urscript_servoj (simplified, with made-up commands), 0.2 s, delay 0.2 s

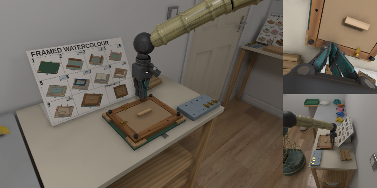R joints 114 28 43 89 116 58 46, 830 -175 868, 0 0 -100, 4 100 0, 5. Torso joints 625. Camera 289 323 1316, 63 -58 -52, -65 -76 5
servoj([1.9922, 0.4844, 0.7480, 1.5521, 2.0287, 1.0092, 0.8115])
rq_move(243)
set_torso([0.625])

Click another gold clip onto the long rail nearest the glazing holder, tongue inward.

servoj([1.9939, 0.4858, 0.7440, 1.5595, 2.0183, 0.9982, 0.8163])
rq_move(241)
